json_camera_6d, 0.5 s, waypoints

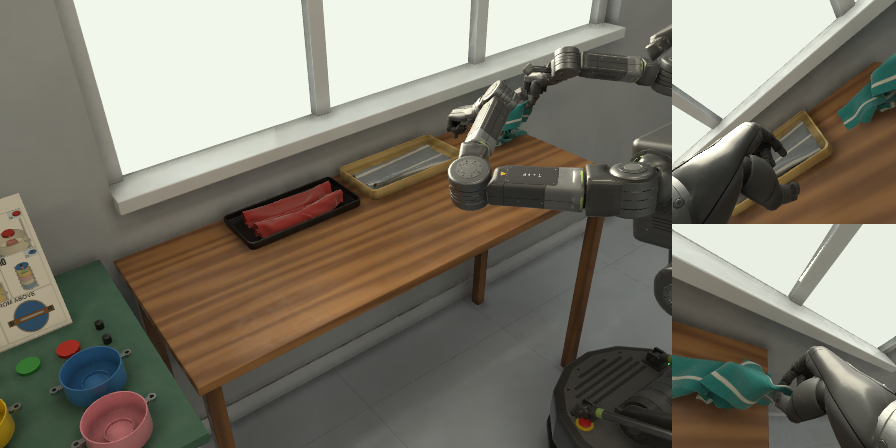R 595 -372 1978, -6 74 67, -21 -66 72, 0, tips 16 39 123, 16 54 124, 7 46 63, -10 43 56, -22 42 51. L 359 -240 1801, -5 73 68, 56 59 -59, 26, tips 15 -19 124, 15 -75 126, 7 -44 74, -10 -41 66, -21 -39 59. Base. Camera 937, -6 -83 -55
{"right": {"position": [0.595, -0.372, 1.978], "rotation": [-0.976, 0.095, -0.194, -0.207, -0.663, 0.720], "gripper": 0.000, "thumb": [0.016, 0.039, 0.123], "index": [0.016, 0.054, 0.124], "middle": [0.007, 0.046, 0.063], "ring": [-0.010, 0.043, 0.056], "little": [-0.022, 0.042, 0.051]}, "left": {"position": [0.359, -0.240, 1.801], "rotation": [0.828, -0.347, 0.439, 0.557, 0.588, -0.586], "gripper": 0.026, "thumb": [0.015, -0.019, 0.124], "index": [0.015, -0.075, 0.126], "middle": [0.007, -0.044, 0.074], "ring": [-0.010, -0.041, 0.066], "little": [-0.021, -0.039, 0.059]}, "base": [0.000, 0.000, 0.000]}

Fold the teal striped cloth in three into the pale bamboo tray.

{"right": {"position": [0.618, -0.385, 1.971], "rotation": [-0.858, 0.310, -0.409, -0.512, -0.571, 0.642], "gripper": 0.000, "thumb": [0.016, 0.045, 0.121], "index": [0.017, 0.049, 0.122], "middle": [0.007, 0.045, 0.063], "ring": [-0.010, 0.043, 0.056], "little": [-0.022, 0.042, 0.051]}, "left": {"position": [0.358, -0.239, 1.802], "rotation": [0.828, -0.347, 0.440, 0.557, 0.589, -0.585], "gripper": 0.025, "thumb": [0.015, -0.019, 0.124], "index": [0.015, -0.075, 0.126], "middle": [0.006, -0.043, 0.074], "ring": [-0.010, -0.041, 0.065], "little": [-0.021, -0.039, 0.059]}, "base": [0.000, 0.000, 0.000]}
